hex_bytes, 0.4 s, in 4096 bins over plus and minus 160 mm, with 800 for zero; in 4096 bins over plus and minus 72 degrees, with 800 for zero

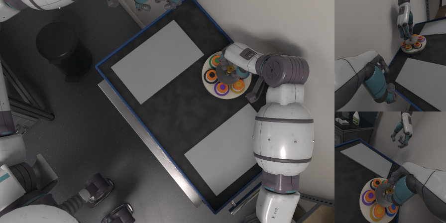R 212 931 301, 1 100 1, -61 0 79, 15, tips 21 40 153, 33 76 154, 9 75 154. L -33 887 492, 0 100 1, -100 0 -7, 25, tips 24 -27 133, 25 -90 135, 9 -54 93. Base. Camera 1042, 0 99 17, 100 0 0

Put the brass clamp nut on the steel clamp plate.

8007F7818800800800FEE800800800800800800800800800800800800800800800CA6800800800800800800800800800800800800
